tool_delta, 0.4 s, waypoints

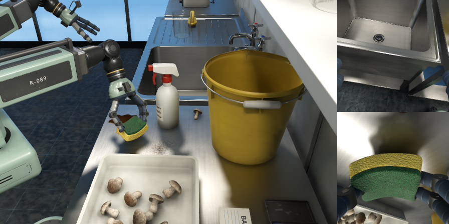R -132 576 835, 29 87 -40, 75 6 66, 68, tips 0 -48 146, 12 38 147, -12 37 146. L -339 432 1297, 75 66 -3, 3 -7 -100, 126, tips 0 75 145, 12 -74 147, -12 -74 147. Camera 1535, -1 54 84, 100 3 0

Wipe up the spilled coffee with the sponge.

R582482458504499519484t500505500i500495500m500497499 L500500500
